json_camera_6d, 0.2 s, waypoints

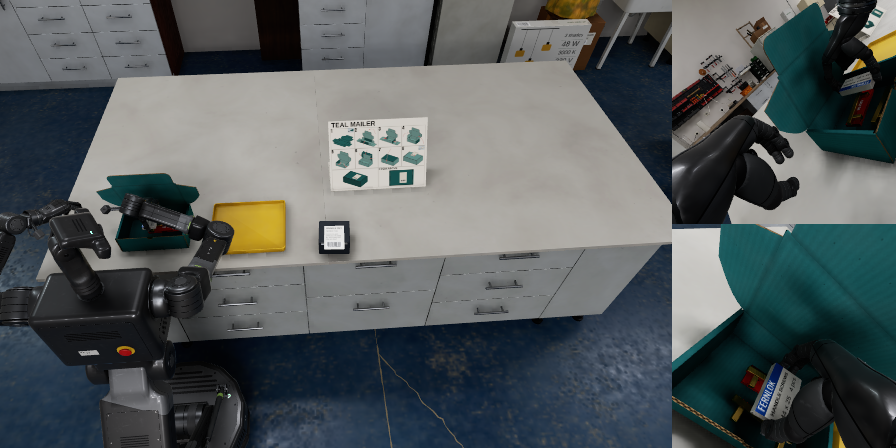R -718 -16 1790, 0 64 77, -14 -76 63, 65, tips 15 5 125, 24 85 126, 7 85 125, -10 42 56, -22 42 51. L -964 -19 1739, 25 33 91, -53 83 -15, 24, tips 15 -27 124, 24 -66 125, 6 -66 125, -10 -40 66, -21 -39 60. Base. Camera 1466, 0 -65 -76
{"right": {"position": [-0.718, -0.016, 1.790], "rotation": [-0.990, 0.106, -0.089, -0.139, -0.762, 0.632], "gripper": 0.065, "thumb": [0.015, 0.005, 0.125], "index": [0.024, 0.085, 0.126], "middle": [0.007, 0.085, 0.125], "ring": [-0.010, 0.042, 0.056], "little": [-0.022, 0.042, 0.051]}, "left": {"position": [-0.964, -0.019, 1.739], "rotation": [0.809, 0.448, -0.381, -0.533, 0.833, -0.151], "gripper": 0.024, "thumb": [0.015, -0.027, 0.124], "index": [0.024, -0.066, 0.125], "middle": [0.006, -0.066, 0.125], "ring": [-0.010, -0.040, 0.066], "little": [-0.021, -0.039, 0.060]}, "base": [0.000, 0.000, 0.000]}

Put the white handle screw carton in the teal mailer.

{"right": {"position": [-0.768, -0.006, 1.807], "rotation": [-0.998, 0.053, -0.041, -0.067, -0.766, 0.639], "gripper": 0.050, "thumb": [0.015, 0.017, 0.125], "index": [0.023, 0.080, 0.126], "middle": [0.006, 0.079, 0.124], "ring": [-0.010, 0.042, 0.057], "little": [-0.021, 0.041, 0.051]}, "left": {"position": [-0.964, -0.019, 1.739], "rotation": [0.809, 0.449, -0.380, -0.533, 0.832, -0.151], "gripper": 0.024, "thumb": [0.015, -0.027, 0.124], "index": [0.024, -0.066, 0.126], "middle": [0.006, -0.066, 0.125], "ring": [-0.010, -0.040, 0.066], "little": [-0.021, -0.039, 0.060]}, "base": [0.000, 0.000, 0.000]}
